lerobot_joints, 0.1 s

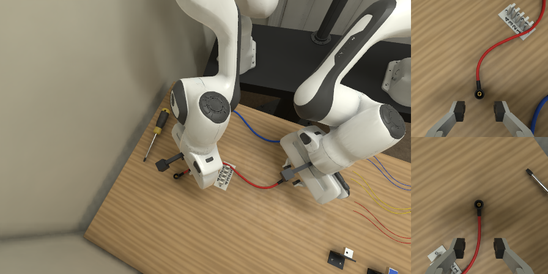R joints -11 10 9 134 -45 25 -98, 621 -385 76, 29 -29 -91, -70 -71 0, 40. L joints 89 36 -49 114 74 26 118, 569 -74 70, 32 -37 -87, -76 -65 0, 40. Camera 736 -229 711, -31 -19 -93, -28 95 -10
{"right_j1.pos": -10.9, "right_j2.pos": 10.1, "right_j3.pos": 8.5, "right_j4.pos": 133.5, "right_j5.pos": -45.5, "right_j6.pos": 24.5, "right_j7.pos": -98.3, "right_grip.pos": 50, "left_j1.pos": 88.6, "left_j2.pos": 36.3, "left_j3.pos": -48.7, "left_j4.pos": 114.0, "left_j5.pos": 74.0, "left_j6.pos": 25.5, "left_j7.pos": 118.2, "left_grip.pos": 50}

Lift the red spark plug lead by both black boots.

{"right_j1.pos": -10.7, "right_j2.pos": 11.4, "right_j3.pos": 8.0, "right_j4.pos": 132.8, "right_j5.pos": -46.6, "right_j6.pos": 24.2, "right_j7.pos": -97.1, "right_grip.pos": 50, "left_j1.pos": 92.7, "left_j2.pos": 40.8, "left_j3.pos": -53.8, "left_j4.pos": 112.9, "left_j5.pos": 79.3, "left_j6.pos": 28.3, "left_j7.pos": 118.1, "left_grip.pos": 50}
